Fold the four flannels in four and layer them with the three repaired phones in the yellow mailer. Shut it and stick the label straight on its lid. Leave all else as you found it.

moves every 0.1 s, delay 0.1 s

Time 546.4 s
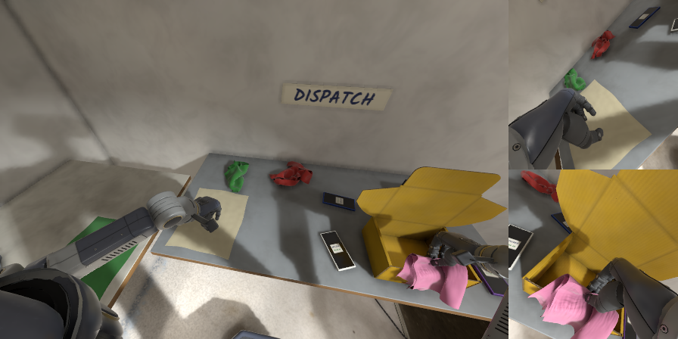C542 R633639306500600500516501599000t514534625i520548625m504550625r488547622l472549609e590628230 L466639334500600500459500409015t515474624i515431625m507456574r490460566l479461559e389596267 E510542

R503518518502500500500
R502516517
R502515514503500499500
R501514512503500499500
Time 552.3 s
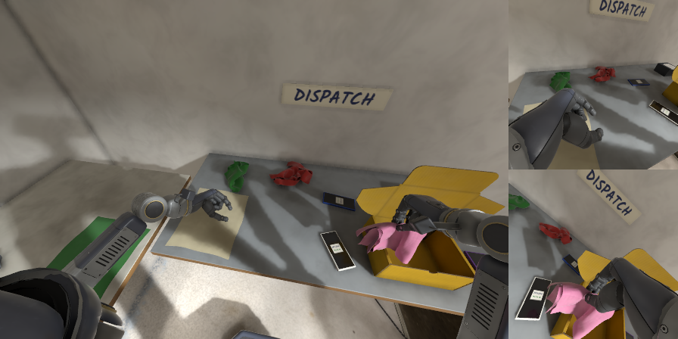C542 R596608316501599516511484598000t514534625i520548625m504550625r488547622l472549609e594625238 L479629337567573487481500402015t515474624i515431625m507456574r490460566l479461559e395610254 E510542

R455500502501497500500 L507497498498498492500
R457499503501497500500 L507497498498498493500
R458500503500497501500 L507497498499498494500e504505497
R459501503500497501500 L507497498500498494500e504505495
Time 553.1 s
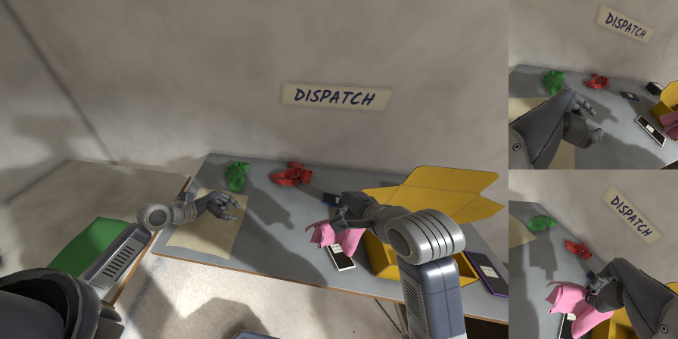C542 R559609319500598517503483598000t514534625i520548625m504550625r488547622l472549609e588626249 L486626336581557491488500401015t515474624i515431625m507456574r490460566l479461559e401616249 E510542

R468504503500498500500 L507498498500498495500
R473504503500498500500e497497512 L506498498500498496500
R478503503501498501500 L505498498500498497500
R483502502501498501500 L504498498500499497500
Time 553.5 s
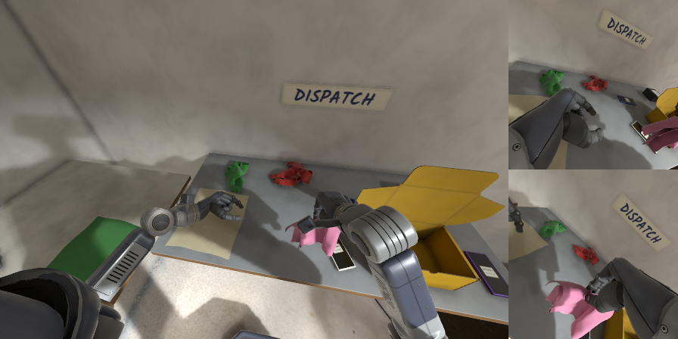C542 R544611321499598518500482598000t514534625i520548625m504550625r488547622l472549609e585625256 L489625335585552493492500400015t515474624i515431625m507456574r490460566l479461559e404619246 E510542

R487502500 L503499498500499498500
R493500500
hold
hold
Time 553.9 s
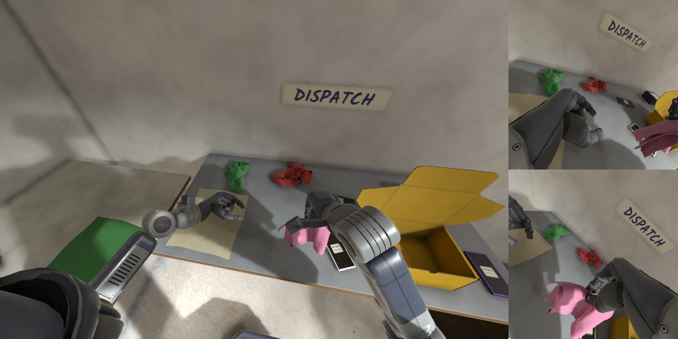C542 R541612321499598518499482598000t514534625i520548625m504550625r488547622l472549609e584625258 L489625335586550494493500400015t515474624i515431625m507456574r490460566l479461559e405620246 E510542

hold
hold
hold
R501500499
hold
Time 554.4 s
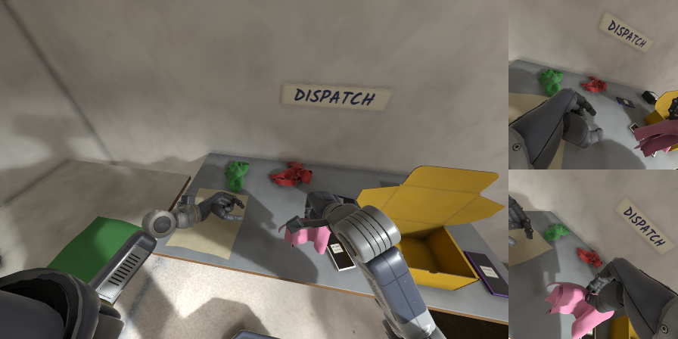C542 R541612321499598518499482598000t514534625i520548625m504550625r488547622l472549609e584625257 L489625335586550494493500400015t515474624i515431625m507456574r490460566l479461559e405620246 E510542

R501500498
hold
hold
hold
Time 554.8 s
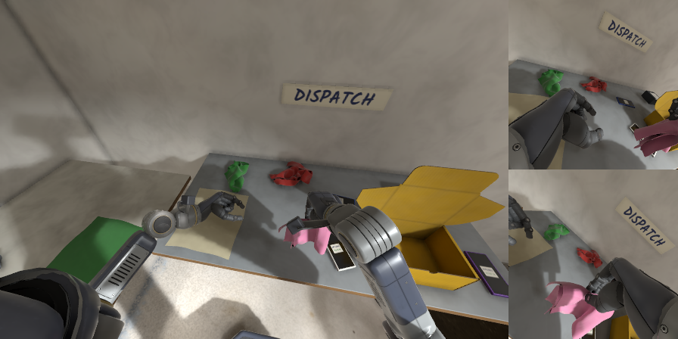C542 R541612321499598518499482598000t514534625i520548625m504550625r488547622l472549609e584625257 L489625335586550494493500400015t515474624i515431625m507456574r490460566l479461559e405620246 E510542

hold
hold
hold
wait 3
L502500495500499500500t500495500i500505500
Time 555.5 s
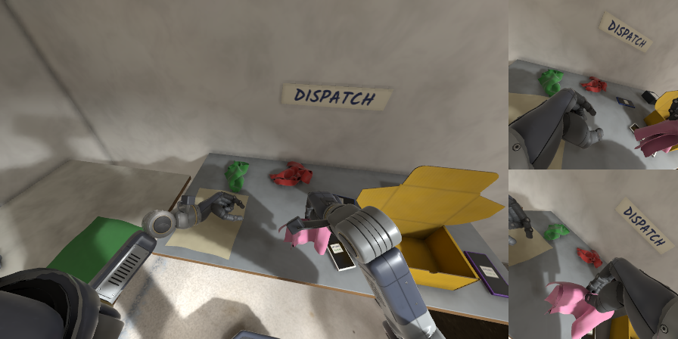C542 R541612321499598518499482598000t514534625i520548625m504550625r488547622l472549609e584625257 L489625335586550494493500400015t515474624i515431625m507456574r490460566l479461559e405620246 E510542

L504500490500497499500
L507499486500495499500i500505500e499499486
L509499484500494499500t500497499i500503499e495495486
L511500482500493499500t501491497i501510497m500500498r500500498l500500499e497496485
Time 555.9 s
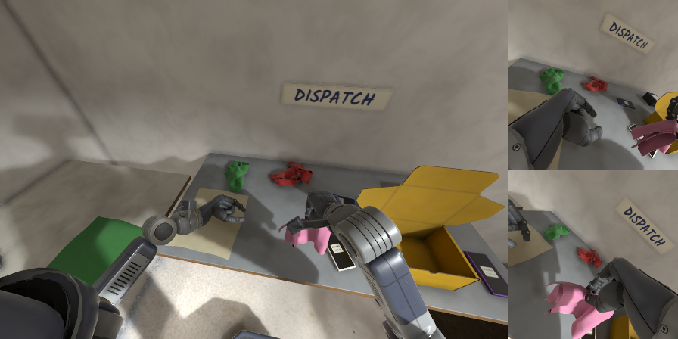C542 R541612321499598518499482598000t514534625i520548625m504550625r488547622l472549609e584625257 L492625331587549499498500400008t515470624i515436625m507456574r490460566l479461559e405619240 E510542

L512500483500491499500t500498499i500503499m499500500r499500500l500500501e496495488
L513500485500491499500t501493498i501508498m500500499r500500498l500500499e492493494
L514500486500492498500t501489496i502511496m500500497r500500497l501500497e492493500
L515500487500492498500t501486496i502514495l501499497e496497502
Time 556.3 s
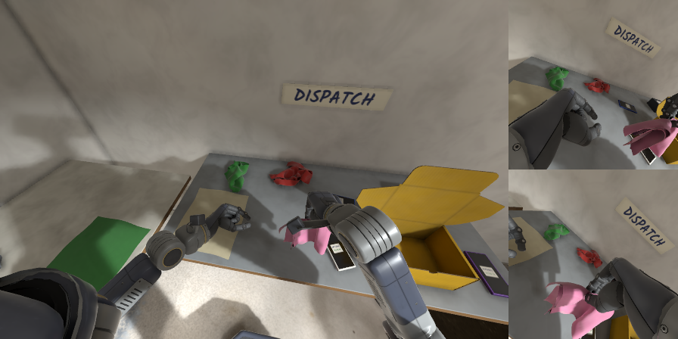C542 R541612321499598518499482598000t514534625i520548625m504550625r488547622l472549609e584625257 L497625325587547510511500401000t516464622i516443623m506457573r490460565l478461559e403617237 E510542

L515499489501491498500t499509503i499492503m500500502r500500502l500500502e502502504
L515500491501491498500t499510504i498489504r500500502l500500502e506507504
L515500493500491499500r500500502e510510506
L515500494500491499500t500504501r500500501l500500501e512510509
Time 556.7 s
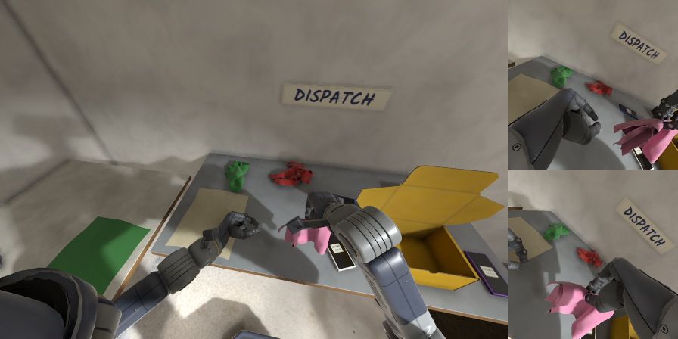C542 R541612321499598518499482598000t514534625i520548625m504550625r488547622l472549609e584625257 L503625321587545520522500402001t515465623i516442625m506457573r490460565l479461559e404618237 E510542

L516500494501491498500e512510513
L516500495501491498500r500500501e510509522
L516500496501492499500e511509527
L517502499e513509523
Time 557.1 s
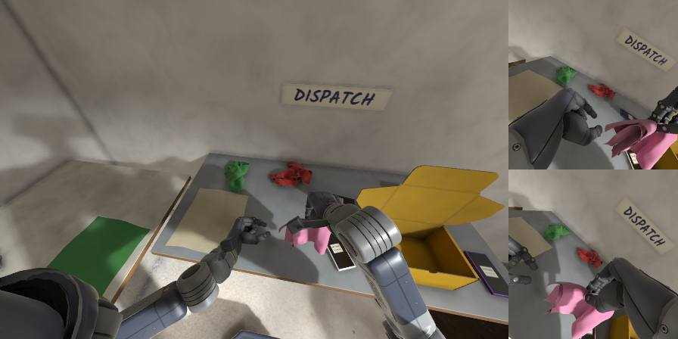C542 R541612321499598518499482598000t514534625i520548625m504550625r488547622l472549609e584625257 L511625319584543533536500407007t515469624i515438626m506456574r490460566l478461560e410623247 E510542

L518505502e515509517
L517508505e515508514
L515508507e514507513
L512507506e511505510
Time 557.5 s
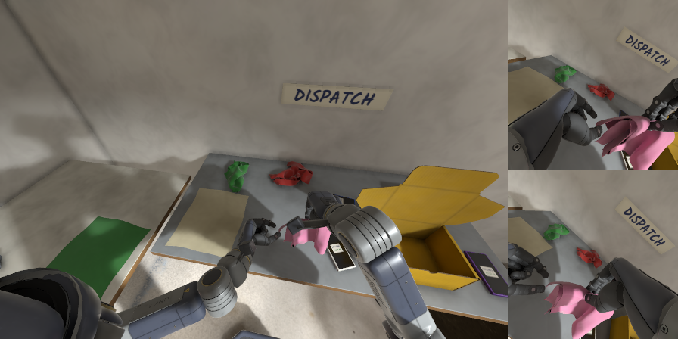C542 R541612321499598518499482598000t514534625i520548625m504550625r488547622l472549609e584625257 L518628321584542535538500408007t515469624i515438626m506456574r490460566l478461560e414626252 E510542

L508505504e508504506
L504502502e504502503
hold
hold
